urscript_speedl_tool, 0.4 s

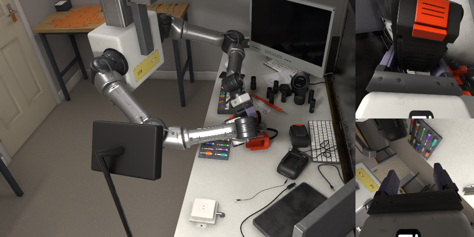R 109 883 982, -24 71 67, 24 71 -66, 80. L 206 933 1130, 32 71 -63, -32 71 63, 72. Base. Camera 1091, -7 62 78, 99 12 0

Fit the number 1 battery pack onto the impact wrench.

speedl(in_tool([0.000, 0.000, 0.000, 0.00, 0.00, 0.00]), a=5) # right
rq_move(38) # right
speedl(in_tool([0.087, -0.046, 0.047, 0.00, 0.10, 0.09]), a=5) # left
rq_move(92) # left
set_base([-0.009, 0.027, 0.148])
